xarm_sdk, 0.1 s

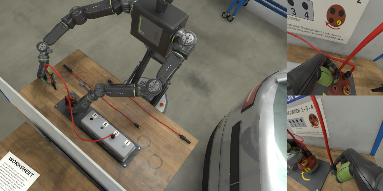R 625 -297 126, -5 70 -71, 100 9 1, 3, tips 16 34 123, 16 58 124, 7 45 63, -10 43 56, -22 42 51. L 651 -99 131, 13 -71 -69, -92 -34 18, 5, tips 11 -32 124, 18 -57 126, 7 -45 63, -10 -43 56, -22 -42 51. Base. Camera 962 504 1369, -45 -23 -86, -62 77 12
right.set_servo_cartesian([625.1, -297.3, 125.7, 178.8, -44.7, 96.1])
right.set_gripper_position(28)
right.move_thumb(16.3, 33.7, 123.0)
right.move_index(16.1, 58.4, 124.4)
right.move_middle(6.9, 45.3, 62.7)
right.move_ring(-9.9, 43.1, 56.0)
right.move_little(-22.0, 42.2, 50.7)
left.set_servo_cartesian([651.0, -99.4, 131.1, 165.5, -44.5, -59.4])
left.set_gripper_position(41)
left.move_thumb(10.7, -31.6, 124.3)
left.move_index(17.6, -57.1, 126.4)
left.move_middle(6.9, -45.3, 62.8)
left.move_ring(-10.0, -43.3, 55.7)
left.move_little(-21.8, -41.6, 51.0)
base.move(0.0, 0.0, 0.0)

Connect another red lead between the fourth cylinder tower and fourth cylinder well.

right.set_servo_cartesian([626.1, -297.9, 125.0, 178.9, -44.7, 96.0])
right.set_gripper_position(0)
right.move_thumb(19.4, 59.7, 111.8)
right.move_index(20.9, 32.2, 110.8)
right.move_middle(6.8, 44.9, 63.0)
right.move_ring(-10.1, 42.9, 56.0)
right.move_little(-21.4, 41.8, 51.0)
left.set_servo_cartesian([648.7, -100.4, 116.7, 165.2, -43.3, -59.1])
left.set_gripper_position(0)
left.move_thumb(18.5, -65.7, 109.6)
left.move_index(22.3, -22.3, 107.5)
left.move_middle(6.8, -44.8, 63.1)
left.move_ring(-10.4, -42.7, 55.9)
left.move_little(-21.2, -41.0, 51.2)
base.move(-0.1, 0.1, 0.0)
